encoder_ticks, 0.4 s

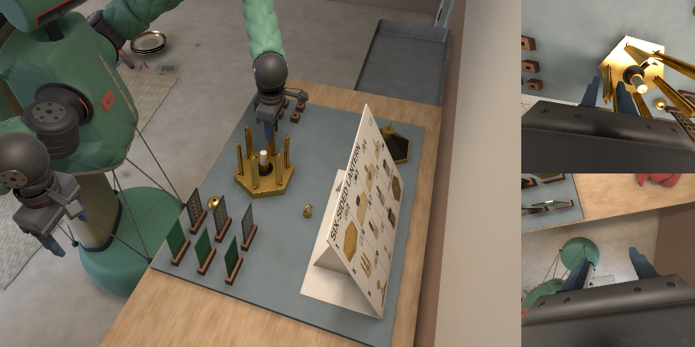R joints 71 126 -43 133 -60 104 -149, 272 -608 273, 0 0 -100, -28 -96 0, 72. L joints 118 10 -108 99 116 -74 62, 662 -178 136, 0 0 -100, -34 -94 0, 30. Torso joints 491. Base. Camera 673 -1023 918, -4 66 -75, 100 2 -3
2860,3486,1557,3557,1364,3233,350,72,3396,2161,818,3179,3372,1203,2749,30,491,0,0,2048

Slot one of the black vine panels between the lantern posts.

2828,3470,1572,3565,1363,3209,448,63,3410,2163,827,3172,3388,1188,2741,30,492,0,0,2048
